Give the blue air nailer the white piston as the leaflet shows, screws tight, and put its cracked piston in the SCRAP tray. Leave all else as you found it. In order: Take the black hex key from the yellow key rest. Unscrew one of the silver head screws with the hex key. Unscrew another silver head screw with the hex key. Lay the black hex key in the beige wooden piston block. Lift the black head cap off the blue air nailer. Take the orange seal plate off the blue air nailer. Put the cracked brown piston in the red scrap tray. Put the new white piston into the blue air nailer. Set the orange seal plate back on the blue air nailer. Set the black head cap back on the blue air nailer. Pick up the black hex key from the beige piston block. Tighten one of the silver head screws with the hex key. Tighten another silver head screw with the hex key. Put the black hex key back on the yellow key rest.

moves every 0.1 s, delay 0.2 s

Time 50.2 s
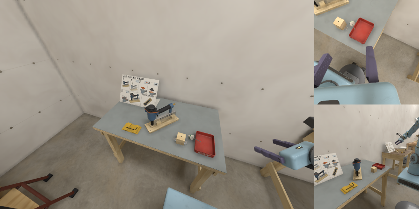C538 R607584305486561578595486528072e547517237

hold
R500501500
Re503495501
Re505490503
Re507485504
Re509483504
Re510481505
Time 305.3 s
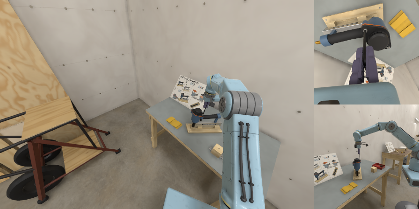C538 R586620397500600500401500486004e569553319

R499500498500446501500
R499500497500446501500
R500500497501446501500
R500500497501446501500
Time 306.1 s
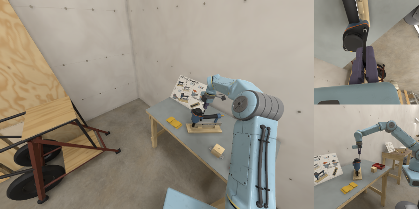C538 R586620394500600500518500402004e579552315

hold
R499502500
R500504500
R500504500
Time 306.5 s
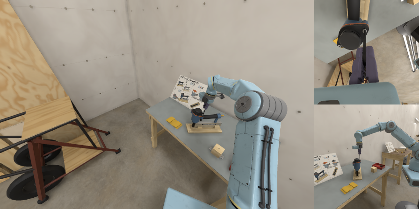C538 R586621394500600500534500406004e581552315

hold
R501502500499500499500
hold
hold
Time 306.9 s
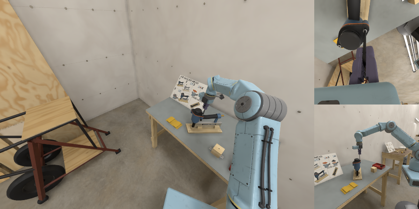C538 R586621394500600500535500406004e581553315

R500502500500514500500
R499502501500535500500
R499502503499550499500
R499503503499555499500
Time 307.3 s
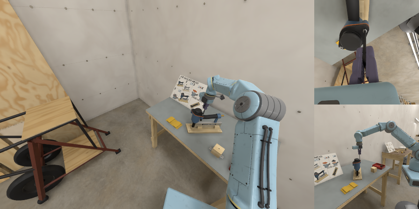C538 R586621394499600500520501402004e580552315

R500503503499556499500
R501503503500556499500
R501503503499557499500
R502503503499557499500
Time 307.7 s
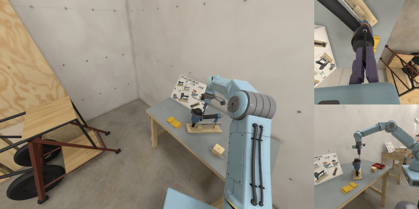C538 R586621396499600501443500418004e575553317

R503503502499557499500
R503502501499557499500
R503502501499556499500
R503503500499556499500
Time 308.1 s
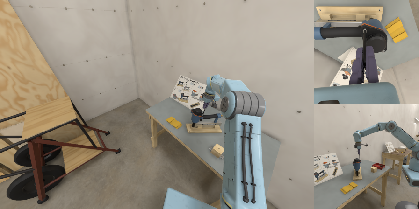C538 R587621397500600501401500488004e570553319

R503503499499557499500
R503503498499557500500
R503503498499557500500
R503503497499556500500
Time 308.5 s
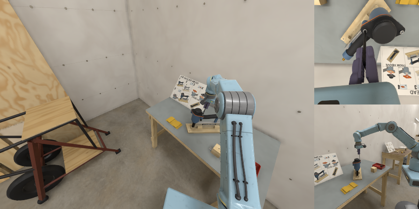C538 R588621397500600501424500565004e565554320

R502503497499556500500
R501503496499557499500
R500503496499557499500
R500503496499557500500
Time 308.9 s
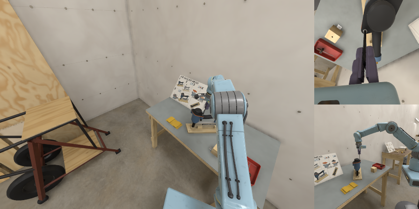C538 R589621396500600501497499600004e560555322

R499503496500557500500
R498503496499557499500
R498503496499557499500
R498503497499557500500
